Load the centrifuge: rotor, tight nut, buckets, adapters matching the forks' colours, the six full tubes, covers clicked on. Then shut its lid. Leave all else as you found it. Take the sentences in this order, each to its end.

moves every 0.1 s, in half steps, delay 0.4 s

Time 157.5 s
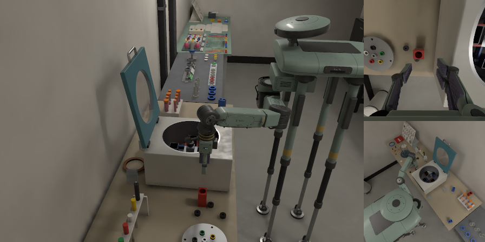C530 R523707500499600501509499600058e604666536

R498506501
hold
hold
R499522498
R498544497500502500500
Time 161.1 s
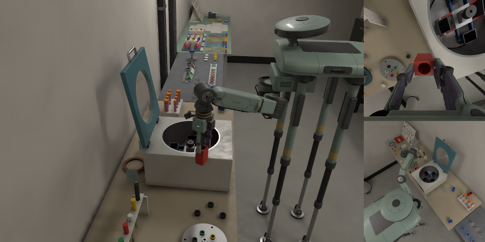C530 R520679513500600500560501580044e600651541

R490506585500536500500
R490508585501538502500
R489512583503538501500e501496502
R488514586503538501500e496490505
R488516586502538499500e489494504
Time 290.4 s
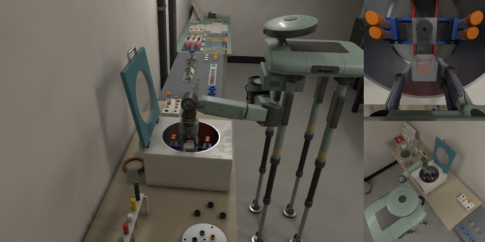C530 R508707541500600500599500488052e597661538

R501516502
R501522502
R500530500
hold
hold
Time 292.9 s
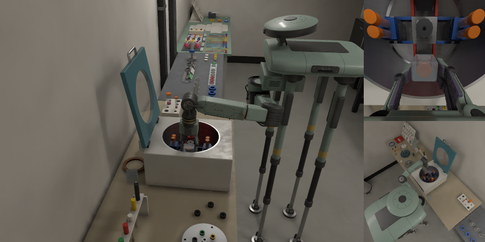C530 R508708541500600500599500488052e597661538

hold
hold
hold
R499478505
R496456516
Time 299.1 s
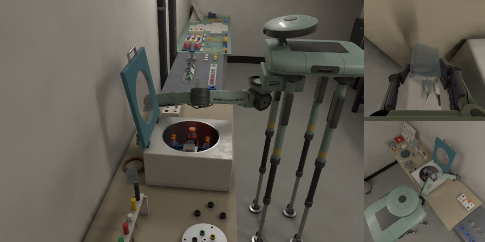C530 R446742601486570430598500481066e522666593

hold
R502478503503500501500
R502454511506500499500
R503442528517500497500
R505454548527500495500
R506470561535500493500
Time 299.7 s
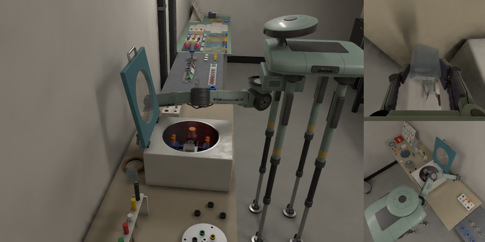C530 R447742601486571430598500481065e523666592

R508484565537500492500
R510492568538500494500
R519496570534500494500
R539498565512500497500
R556502555489500502500
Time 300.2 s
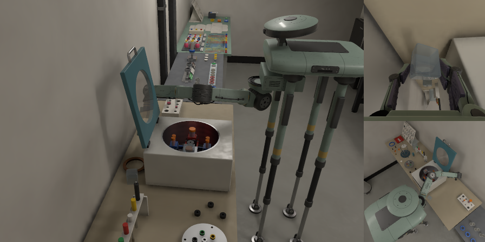C530 R448731612489584447598500480065e525660590

R561504540473500505500
R559506525465500504500
R555508518464500505500
R554514517464500505500
R543528514471498506500
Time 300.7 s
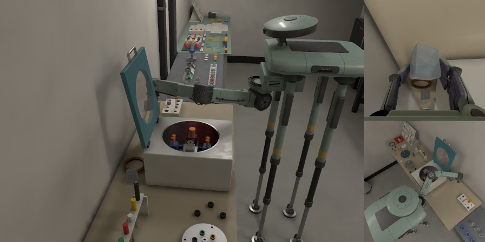C530 R458730628491589456598501480065e525658592

R528540509480498505500
R514532503
R504518502497500499500
hold
hold
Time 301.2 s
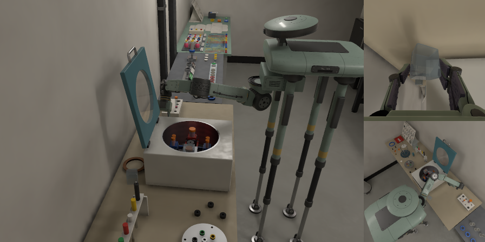C530 R471735632486572432598501480065e522658602

R500500500
hold
hold
hold
R499508498
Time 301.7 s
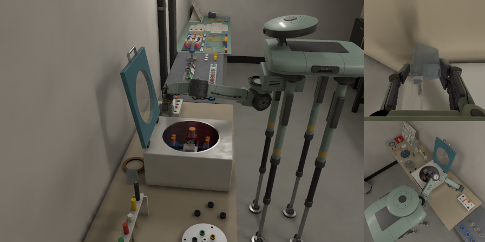C530 R472738632486571431598500480065e521659603

R499516498502500499500
R499520498
R500516500
R500510500
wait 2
R500504500502500499519
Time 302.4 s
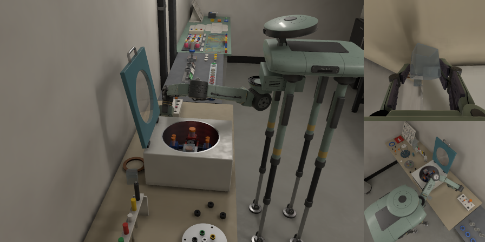C530 R472742632487571431598500481065e520661602

hold
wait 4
R499502498500500500500
hold
hold
hold
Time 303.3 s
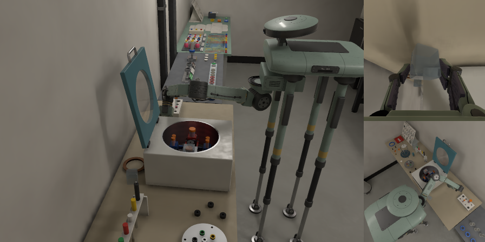C530 R472742632487571431598500481069e520662603

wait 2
R505482516
R507464531
R508438542
R506426538503502498500
R503436521514506492500
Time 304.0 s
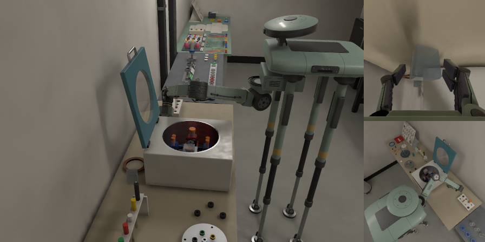C530 R471742632487571431598500481084e520661603

R500460500524510486482
R497478488529514483500e522494438
R496486486529514483500
R497490488530514484500
R497488488531516486500
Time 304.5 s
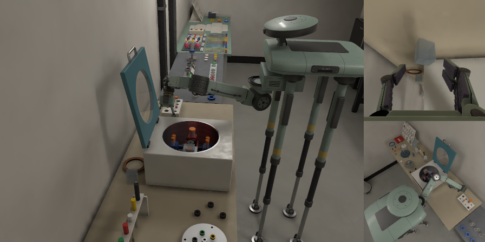C530 R473727640487576436597498477084e523653602

R499488487531518486500
R499490487531516486500
R497490488531516489500
R497490488532518491500
R498490489532518491500
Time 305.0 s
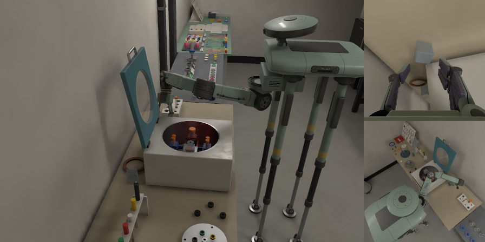C530 R472723637492592460592492462066e529654586

R497494488530516492500
R498508489525514495500
R499522494519510496500
R499522498511506498500
R499514498
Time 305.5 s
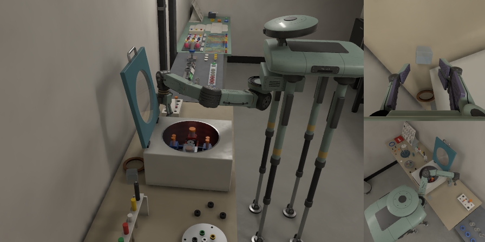C530 R472720634498599488584496447066e535660573

R502506499
R502504499
hold
hold
hold
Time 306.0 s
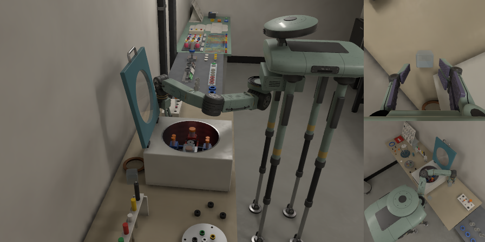C530 R472724633500600500581500441067e537665569

R500520500
R500540500
R500554500
R498556501
R500552500
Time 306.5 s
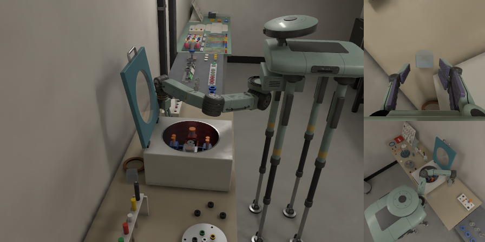C530 R472726632500600500581500441066e536665569

R500544500
R500526500
hold
R500500500
R499500498500500500473
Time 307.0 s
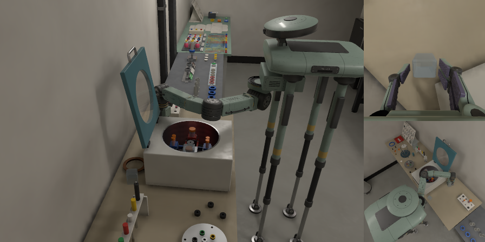C530 R472739632500600500581500441067e535672569

hold
R500500500
hold
hold
hold
hold
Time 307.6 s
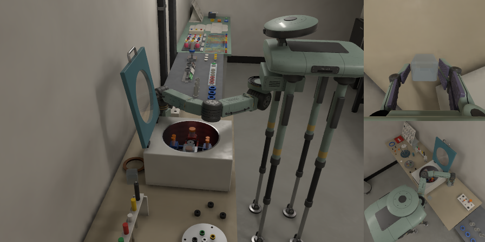C530 R471740632500600500581500441059e535673569

hold
hold
hold
R503476501500498500500
R509450499
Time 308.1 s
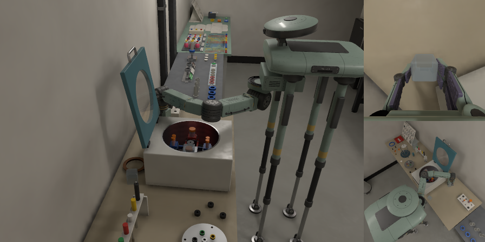C530 R472740632500600500581500441052e535673569

R522422498500496500500
R537410496500492500500
R553406499500488500500
R562412495501486497500
R565410487501484497500
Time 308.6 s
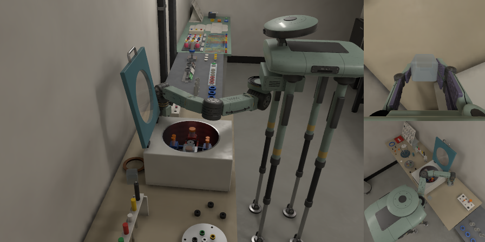C530 R474731632499600500582500442052e537668568

R557412475501484497500
R549410461499484498500
R542410449499482498500
R537420436499484498500
R534426424502482499500
